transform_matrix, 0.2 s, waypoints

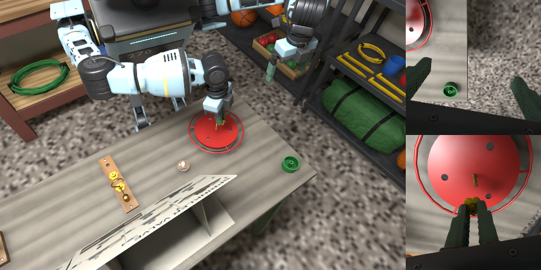R 520 111 114, 11 11 -99, -66 75 1, 12. L 518 328 240, 0 0 -100, 0 100 0, 110. Base. Camera 1002 -168 833, -51 23 -83, 39 92 1
right matrix: -0.742 -0.661 0.114 0.520 -0.651 0.750 0.113 0.111 -0.160 0.010 -0.987 0.114; gripper: 0.012
left matrix: -1.000 0.000 -0.001 0.518 0.000 1.000 0.001 0.328 0.001 0.001 -1.000 0.240; gripper: 0.110
base: 0.000 0.000 0.000

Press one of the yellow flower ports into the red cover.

right matrix: -0.712 -0.693 0.113 0.524 -0.682 0.721 0.126 0.145 -0.168 0.012 -0.986 0.099; gripper: 0.000
left matrix: -1.000 0.000 0.000 0.518 0.000 1.000 0.000 0.327 0.000 0.000 -1.000 0.240
